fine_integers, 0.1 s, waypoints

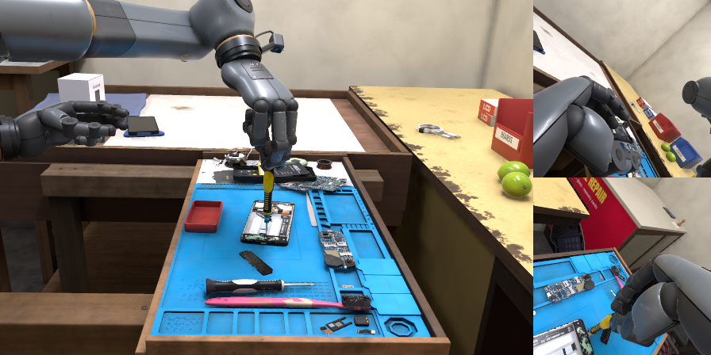R 727 -154 132, -2 -8 -100, 14 -99 8, 4, tips 17 35 122, 24 55 125, 6 56 124, -14 43 56. L 540 25 150, 89 -45 -6, -46 -89 -5, 42, tips 17 -17 124, 26 -76 124, 6 -75 124, -13 -41 66. Camera 451 -746 353, 39 85 -36, 91 -40 3
72659,-15422,13185,30516,2058,-373,366,1685,3519,12247,2421,5510,12452,560,5559,12405,-1355,4259,5596,54003,2542,14990,20320,-5454,19317,4190,1696,-1749,12355,2622,-7632,12447,560,-7546,12402,-1314,-4055,6636

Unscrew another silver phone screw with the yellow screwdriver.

72683,-15374,12576,30447,2291,-396,0,1758,4496,11898,2426,4961,12264,560,4962,12133,-1344,4264,5589,54004,2586,14971,20370,-5577,19213,4194,1713,-1730,12341,2658,-7610,12445,560,-7551,12398,-1333,-4053,6647
